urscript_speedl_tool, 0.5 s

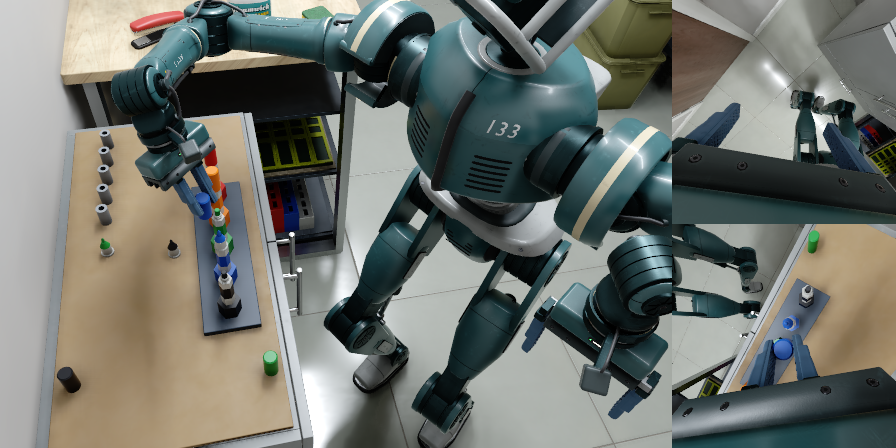R -185 730 647, 32 94 -15, -58 7 -81, 23. L 316 662 326, 0 100 0, -71 0 70, 110. Base. Camera 939, 3 77 64, 100 -4 0

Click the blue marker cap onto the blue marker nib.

speedl(in_tool([0.039, 0.008, 0.039, 0.07, 0.16, -0.48]), a=5) # right
rq_move(255) # right
speedl(in_tool([0.000, 0.000, 0.000, 0.00, 0.00, 0.00]), a=5) # left
rq_move(0) # left
set_base([0.000, 0.000, 0.000])
